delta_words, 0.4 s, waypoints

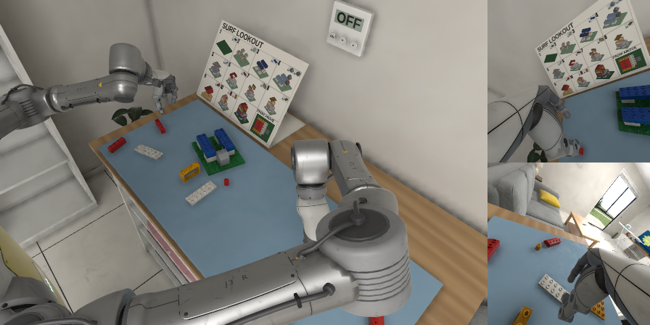R 174 708 387, 0 100 0, 14 0 -99, 11, tips 16 31 122, 18 71 123, 7 47 80, -11 43 71. L -243 639 858, 0 100 0, -43 0 -90, 28, tips 14 -20 134, 16 -82 135, 7 -47 80, -11 -44 71. Base. Camera 1585, 0 73 69, 100 0 0

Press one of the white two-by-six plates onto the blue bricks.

R right 6 down 18 near 15 cw 7 open 1t500500500i500500500m499500500r500500500 L right 0 open 1t500501500i500500500m500500500r500500500 B500500500
